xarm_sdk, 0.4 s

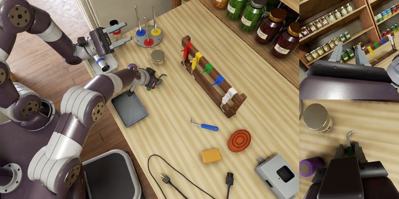R 541 237 18, 51 25 -82, 44 -90 0, 35. L 471 297 300, 95 -19 24, 0 -78 -62, 40. Camera 398 -247 831, 8 44 -89, 92 -38 -10
right.set_servo_cartesian([540.9, 236.9, 17.8, -180.0, -34.8, 26.1])
right.set_gripper_position(318)
left.set_servo_cartesian([471.2, 297.1, 300.4, -68.7, -47.9, -117.4])
left.set_gripper_position(364)

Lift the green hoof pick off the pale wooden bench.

right.set_servo_cartesian([541.7, 236.8, 14.7, -180.0, -34.8, 26.7])
right.set_gripper_position(2)
left.set_servo_cartesian([472.1, 297.6, 299.9, -68.8, -47.9, -117.4])
